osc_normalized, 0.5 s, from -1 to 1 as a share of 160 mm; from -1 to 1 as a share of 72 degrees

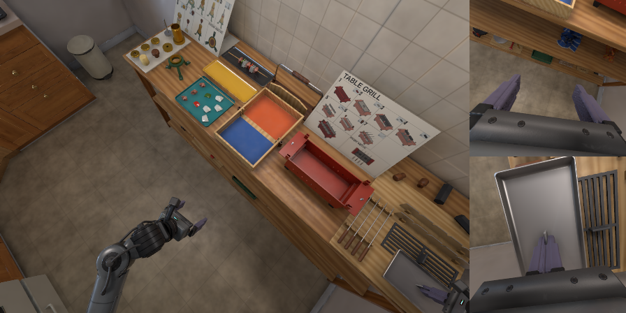R 22 -646 128, 18 16 -97, 70 -71 1, 4. L 295 148 181, 40 -37 -84, -61 -79 6, 94. Base. Head -2 69. Camera 216 -2 933, 36 -1 -93, -3 -100 0

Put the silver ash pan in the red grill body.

[0.516, 0.359, 0.258, 0.000, 0.000, 0.000, 1.00, 0.000, 0.000, 0.000, 0.000, 0.000, 0.000, -1.00, 0.000, 0.000, 0.000, 0.000, 0.000]
